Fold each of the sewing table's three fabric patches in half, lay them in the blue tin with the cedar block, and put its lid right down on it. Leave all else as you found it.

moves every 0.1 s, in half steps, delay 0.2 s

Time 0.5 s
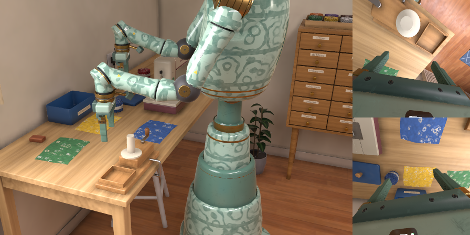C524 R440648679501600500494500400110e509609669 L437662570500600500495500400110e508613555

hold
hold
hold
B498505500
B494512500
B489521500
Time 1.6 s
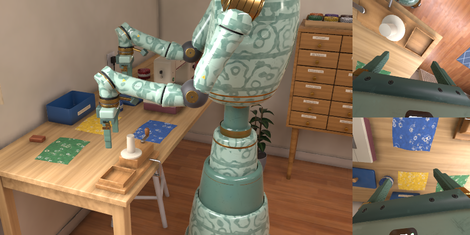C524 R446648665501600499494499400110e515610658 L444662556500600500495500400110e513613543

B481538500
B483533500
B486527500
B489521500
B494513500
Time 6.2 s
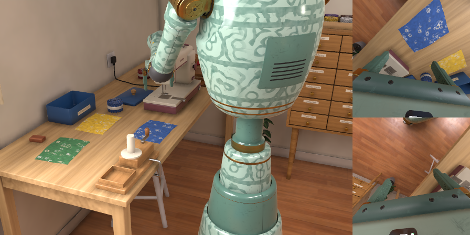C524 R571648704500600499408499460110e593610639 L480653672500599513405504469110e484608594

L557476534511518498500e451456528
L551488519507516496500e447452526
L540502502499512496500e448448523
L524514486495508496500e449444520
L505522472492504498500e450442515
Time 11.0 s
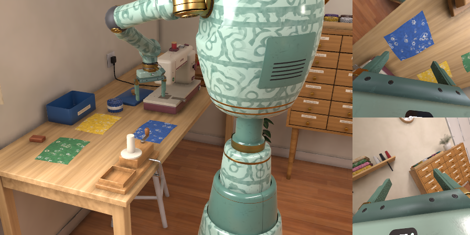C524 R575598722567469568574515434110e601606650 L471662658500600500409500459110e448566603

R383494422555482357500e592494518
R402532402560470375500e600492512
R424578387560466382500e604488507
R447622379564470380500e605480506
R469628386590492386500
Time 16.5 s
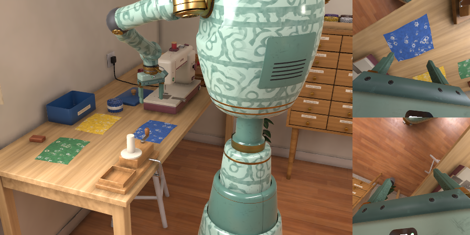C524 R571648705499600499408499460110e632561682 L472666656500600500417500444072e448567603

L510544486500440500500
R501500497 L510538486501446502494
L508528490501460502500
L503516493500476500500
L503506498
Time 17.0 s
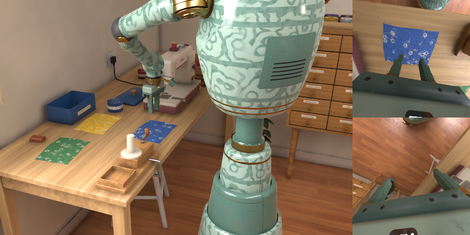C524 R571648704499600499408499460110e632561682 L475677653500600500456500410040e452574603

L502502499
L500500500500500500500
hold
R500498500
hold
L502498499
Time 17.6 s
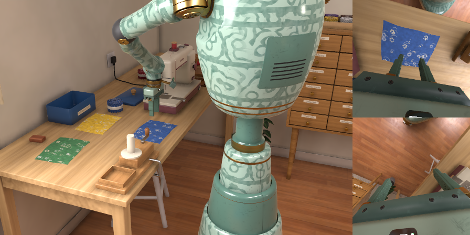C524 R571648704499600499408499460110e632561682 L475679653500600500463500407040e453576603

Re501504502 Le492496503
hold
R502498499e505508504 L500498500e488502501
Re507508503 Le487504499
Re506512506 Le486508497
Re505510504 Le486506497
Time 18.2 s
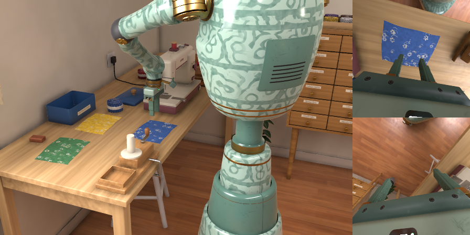C524 R571648704500600499408499460110e634563682 L475679653500600500463500407040e451577604

Re506512506 Le484508498
Re506514506 Le483510497
Re508516504 Le482512495
R499496498e507516507 Le482512498
Re507518507 Le482512498
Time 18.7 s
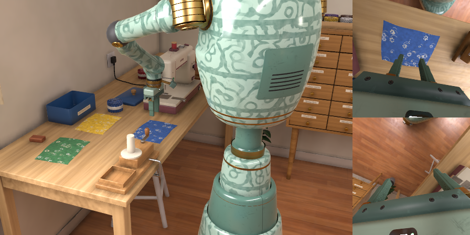C524 R571648705499600499408499460110e635565683 L475678653500600500463500407040e448579603

Re509520506 L499498498500500500500e481514496
Re507520507 Le481514496
Re507522507 Le482518498
Re507522507 Le483518500
Re507522507 Le483518500
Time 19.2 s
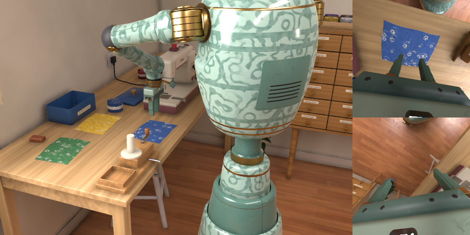C524 R571648704499600500408499460110e638570685 L475678653500600500463500407040e443582602

Re507522507 Le483520500
Re507524507 Le484520498
Re504522507 Le486518500
Re504522507 Le486518500
R501500497e504524507 L502500499e486520500
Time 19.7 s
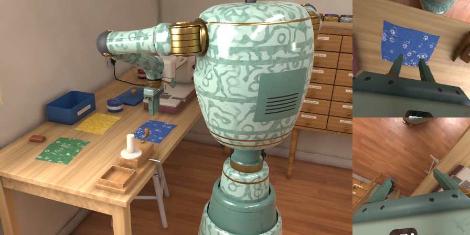C524 R571648705499600500408499460110e640576687 L475678653500600500462500407040e438587602

Re504524507 L500500500500498500500e486520500
Re503522508 Le486520500
Re503524508 L502500499e486522500
Re503526508 Le486522500
Re503528508 Le487522502
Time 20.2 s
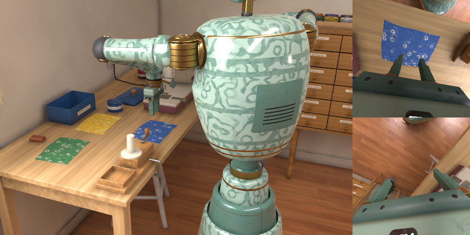C524 R571648704499600500408499460110e641582689 L475678653500600500463500407040e434592602

R499500498e503526508 Le488522501
Re501524509 L500500500e488520501
Re501524509 Le489520502
Re501524509 Le489520502
Re502520506 Le491518501
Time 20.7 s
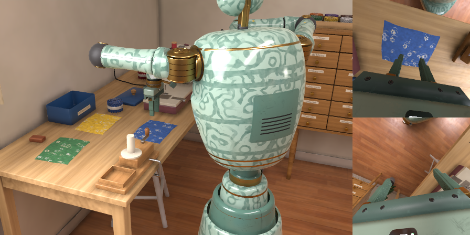C524 R571648704499600500408499460110e642589691 L475678653500600500463500407040e431598601

Re502518506 Le494516502
Re499516506 Le495512503
Re499514506 Le495512503
R500502500 L500502500
Re499510503 Le497510502
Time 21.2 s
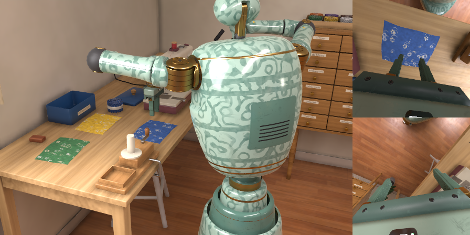C524 R571648704500600500408499460110e643594693 L475678652500600500463500407040e428602602

hold
Re499510503 Le497508502
R500500500
hold
L502500499
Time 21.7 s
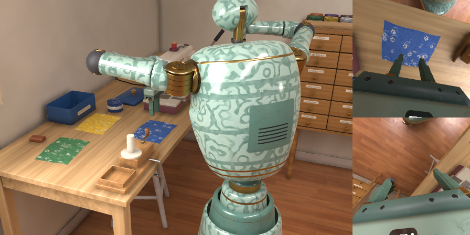C524 R571648704500600500408499460110e643597693 L475678653500600500463500407040e427604602

hold
hold
hold
L499514503
L500532507500498500500
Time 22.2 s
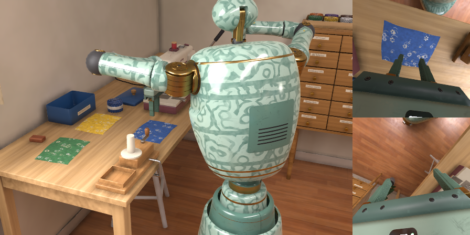C524 R571648704500600500408499460110e643597693 L475678653500600500463500407040e427605602

L499556513
L497574517500496500500
L498574516
L500560510
L501544504502498499500
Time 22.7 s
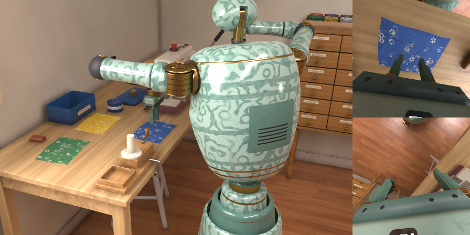C524 R571648704500600500408500460110e643597693 L475692656500600499465499406040e428611606

L500532500
L499524498
L499518498
L500510500
hold
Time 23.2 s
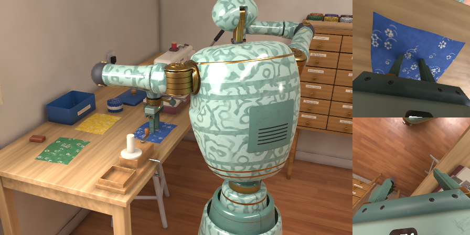C524 R571648704500600500408499460110e643597693 L475701657500600500466500406040e430618608

hold
L500508500500500500490
L500508500500500500490
L499508498500500500490
L499508498500500500490
L499508498500500500490
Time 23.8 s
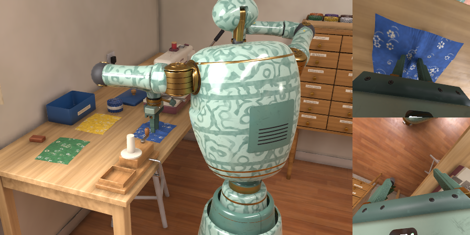C524 R571648704500600500408499460110e643597693 L475701657500600500466500406031e430618608

L501508497500500500490
L501508497500500500490
L501508497500500500494
L499508498500500500494
hold
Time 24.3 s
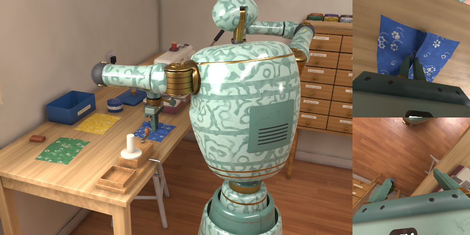C524 R571648704500600500408499460110e643597693 L475701657500600500466501406012e430618608

hold
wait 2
L504492509
L506474520
L512450533506500498500
L516432538512500497500
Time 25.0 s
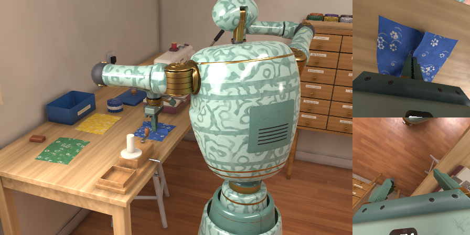C524 R571648704500600500408500460110e643597693 L475701657501600500466500406002e430618608

L514412539517500493500
L510408529517500493500
L498454489
L483508449500500500500
L472536420494500502500
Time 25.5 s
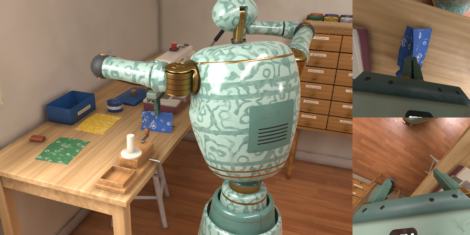C524 R571648704500600500408499460110e643597693 L478682666504599511466512407002e429609608

L467540409489500502500
L471536414488500503500
L475536423489500505500
L479542437492500503500
L483548449494500502500
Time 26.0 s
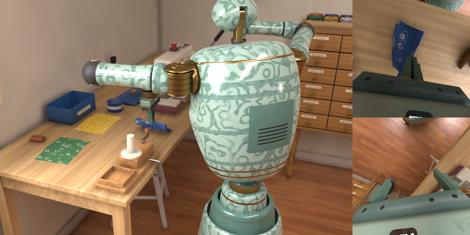C524 R571648704500600500408499460110e643597693 L472689648503600506466507406002e424613593

L485540457494500502500
L487526463495500503500
L493512476497500502500
hold
hold
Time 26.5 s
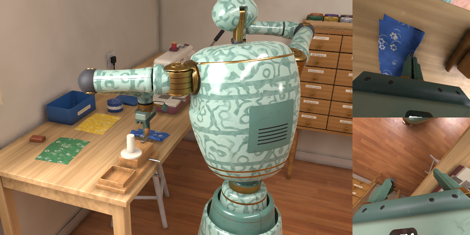C524 R571648704500600500408499460110e643597693 L467699634500600501465501406002e423617583

L500500500
L500500500500500500509
L499498498
L499498496500500500518
L499498496
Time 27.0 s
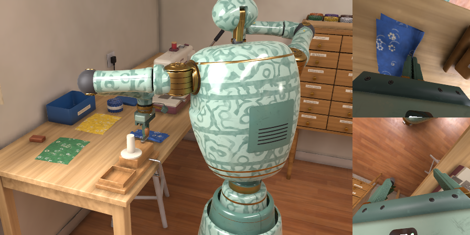C524 R571648704500600500408499460110e643597693 L466699633500600500465500406004e423617583

L499496496
L496482491
L495468486500500500504
L497452488
L496442493500498500505
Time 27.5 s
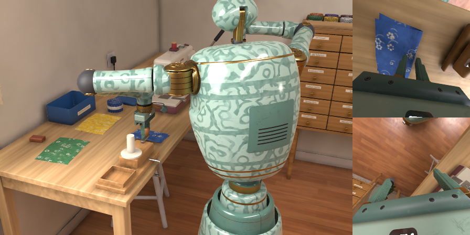C524 R571648705500600500408499460110e643597693 L466698632500600500465500406022e422617581

L483434514
L465434533
L439454556
L417478570500500500503e501482523
L408492574
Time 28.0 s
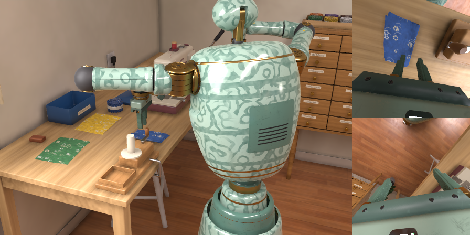C524 R571648704500600500408499460110e643597693 L460681635500600500466500406031e422610576

L406496575
L406498575
L404498577499500503504
L404498577
L406498575501500502500
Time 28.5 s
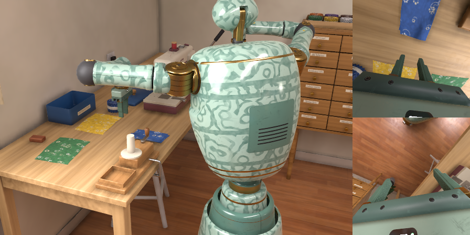C524 R571648704500600500408500460110e643597693 L438679653501600500466500406034e423609585

L410498570
L419500562
L440500547
L464500529499500503503
L483500514
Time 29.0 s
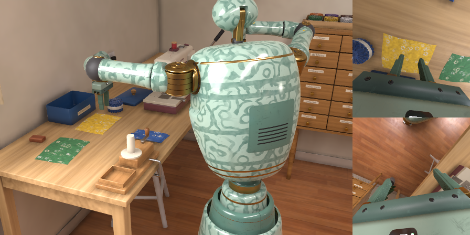C524 R571648704500600500408500460110e643597693 L413679674501600500466500406038e429612606

hold
L499500498501500502500
hold
hold
hold
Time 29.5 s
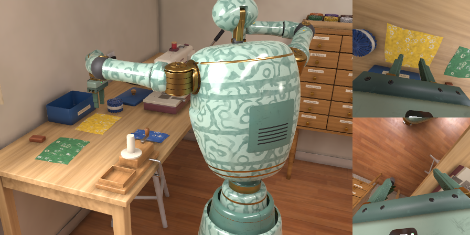C524 R571648704500600500408500460110e643597693 L410679677501600499466500406041e430612609

L498514501500498500500
L497530502500496500500
L492556503501492502500
L492574503501490502500
L492574503
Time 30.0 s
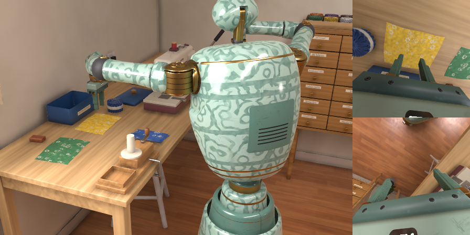C524 R571648704500600500408499460110e643597693 L409683677500600500468500405041e431615610

L497560502502496499500
L497544499e508518512
L499532498
L500520500
L502516499
